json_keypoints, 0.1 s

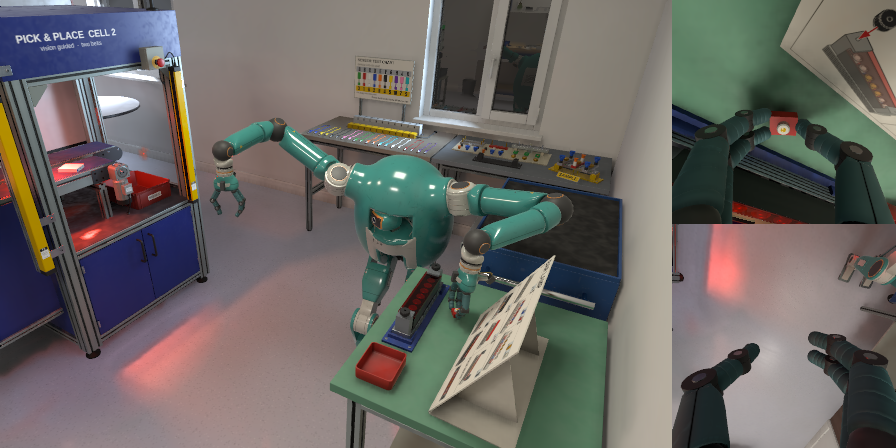R 351 -566 127, 1 0 -100, -30 95 0, 53, tips 0 -36 146, 12 34 146, -12 34 146. L 459 309 28, 3 -9 -100, 92 40 -1, 25, tips 0 21 145, 12 -21 146, -12 -21 146. Base. Camera 1598 396 874, -82 -35 -46, -40 92 1
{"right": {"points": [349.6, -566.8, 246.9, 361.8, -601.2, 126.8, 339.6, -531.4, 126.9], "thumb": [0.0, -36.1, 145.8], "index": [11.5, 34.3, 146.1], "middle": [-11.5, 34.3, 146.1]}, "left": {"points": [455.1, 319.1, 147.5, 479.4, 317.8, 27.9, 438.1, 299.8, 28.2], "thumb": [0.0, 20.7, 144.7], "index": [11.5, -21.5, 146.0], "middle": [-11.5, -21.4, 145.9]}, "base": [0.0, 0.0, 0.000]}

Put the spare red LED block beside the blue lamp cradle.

{"right": {"points": [349.4, -566.9, 247.0, 361.6, -601.2, 127.0, 339.5, -531.5, 127.1], "thumb": [0.0, -35.3, 145.1], "index": [11.5, 34.7, 146.2], "middle": [-11.5, 34.7, 146.2]}, "left": {"points": [453.0, 319.3, 137.7, 471.7, 315.0, 18.3, 444.1, 302.9, 18.2], "thumb": [0.0, 8.9, 140.7], "index": [11.5, -11.7, 143.1], "middle": [-11.5, -13.4, 143.5]}, "base": [0.0, -0.1, 0.000]}
